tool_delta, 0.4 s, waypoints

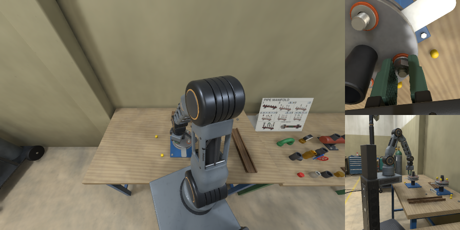R 34 637 368, -1 100 0, -37 0 -93, 18. Base. Head -21 48. Camera 1610, 0 74 67, 100 0 0

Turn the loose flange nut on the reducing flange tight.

R500500500500500579482 B500500501
